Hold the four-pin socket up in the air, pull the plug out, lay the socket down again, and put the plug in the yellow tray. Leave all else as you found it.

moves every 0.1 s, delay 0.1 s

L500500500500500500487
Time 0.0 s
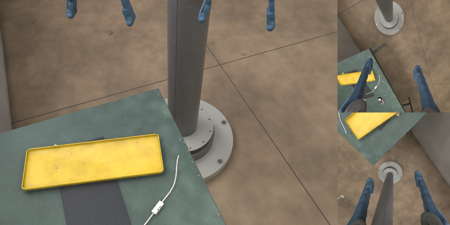C553 R460618408500600500402500519124e385559444 L534611394500600500598500481124e616562391

L498500496500496500500
L494500491500491500474
L488500481501481500500
L482500472502472500485
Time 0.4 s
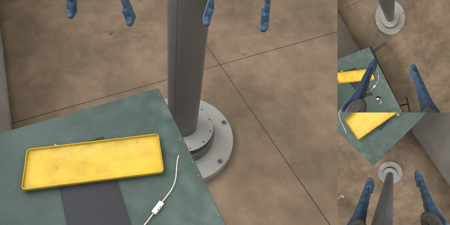C553 R460618408500600500402500519124e385559444 L533611392500600500599500487098e615562391

L477500463502464500500
L474500459502460500487
L473500457501458501500
L473500457501457501486
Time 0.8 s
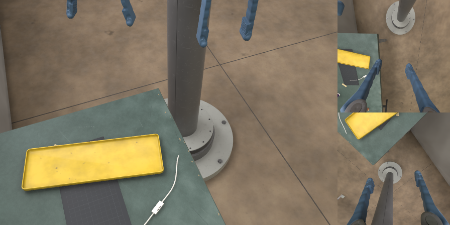C553 R460618408500600500402500519124e385559444 L525610380500600503596499529073e608563387

L474500455501457501500e472510489
L474500455501457502487
L474504454501457502500
L474510454500457502486
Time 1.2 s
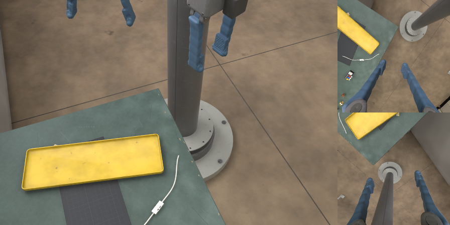C553 R460618408500600500402500519124e385559444 L517611365497600505570499572047e598566383

L474519454500457502500
L475530454499457502487
L476537454499457502500
L476542453499457502500e470536496
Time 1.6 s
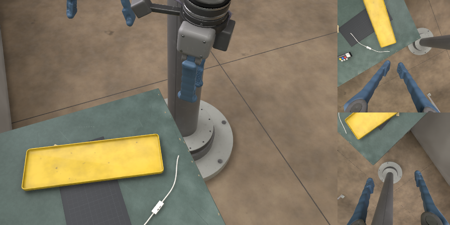C553 R460618408500600500402500519124e385559444 L508617349493600503526499597022e588571380

L476544453499457503500
L477545453498457503500
L477545453498457502500
L478545453497457502500e461519502
